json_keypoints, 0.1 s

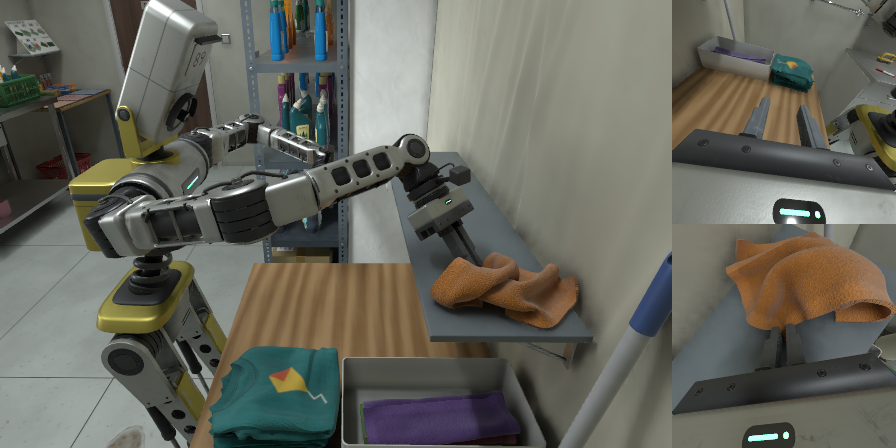R 667 -289 1166, 50 -45 -74, -67 -75 0, 8. L 391 167 1073, 0 -96 -28, -100 0 0, 39. Base. Camera 462 -931 1559, -3 89 -45, 100 3 -1
{"right": {"points": [606.3, -235.8, 1255.1, 676.2, -278.9, 1166.5, 657.5, -299.9, 1166.4]}, "left": {"points": [390.9, 282.5, 1106.9, 361.9, 167.2, 1073.3, 420.7, 167.4, 1073.4]}, "base": [0.0, 0.0, 0.000]}

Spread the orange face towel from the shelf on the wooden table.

{"right": {"points": [604.9, -234.6, 1267.7, 674.6, -278.1, 1179.3, 656.8, -298.1, 1179.1]}, "left": {"points": [390.7, 282.4, 1107.1, 361.7, 167.1, 1073.5, 420.5, 167.2, 1073.6]}}
